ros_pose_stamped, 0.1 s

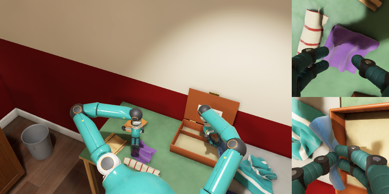R 590 -159 127, -4 -46 -89, -8 89 -45, 0, tips 0 -12 143, 12 0 145, -12 2 144. L 371 246 120, 1 0 -100, 94 35 1, 33, tips 0 25 145, 12 -25 146, -12 -25 146. Base. Camera -437 -284 1336, 65 38 -66, 51 -86 0
right_pose: {position: {x: 0.5903, y: -0.1588, z: 0.1271}, orientation: {x: 0.035, y: -0.971, z: 0.235, w: 0.028}}
right_gripper: {position: 0.0000}
right_thumb: {thumb_x: 0.0000, thumb_y: -0.0119, thumb_z: 0.1434}
right_index: {index_x: 0.0115, index_y: -0.0001, index_z: 0.1450}
right_middle: {middle_x: -0.0115, middle_y: 0.0018, middle_z: 0.1440}
left_pose: {position: {x: 0.3712, y: 0.2458, z: 0.1202}, orientation: {x: 0.569, y: 0.822, z: 0.001, w: 0.005}}
left_gripper: {position: 0.0330}
left_thumb: {thumb_x: 0.0000, thumb_y: 0.0254, thumb_z: 0.1453}
left_index: {index_x: 0.0115, index_y: -0.0247, index_z: 0.1463}
left_middle: {middle_x: -0.0115, middle_y: -0.0248, middle_z: 0.1463}
base: {forward: 0.0000, left: 0.0000, turn_left: 0.000}

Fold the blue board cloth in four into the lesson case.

right_pose: {position: {x: 0.5888, y: -0.1399, z: 0.1122}, orientation: {x: 0.038, y: -0.968, z: 0.247, w: 0.022}}
right_gripper: {position: 0.0004}
right_thumb: {thumb_x: 0.0000, thumb_y: -0.0004, thumb_z: 0.1384}
right_index: {index_x: 0.0115, index_y: -0.0091, index_z: 0.1406}
right_middle: {middle_x: -0.0115, middle_y: -0.0052, middle_z: 0.1404}
left_pose: {position: {x: 0.3712, y: 0.2459, z: 0.1202}, orientation: {x: 0.569, y: 0.822, z: 0.001, w: 0.005}}
left_gripper: {position: 0.0331}
left_index: {index_x: 0.0115, index_y: -0.0254, index_z: 0.1467}
left_middle: {middle_x: -0.0115, middle_y: -0.0252, middle_z: 0.1470}
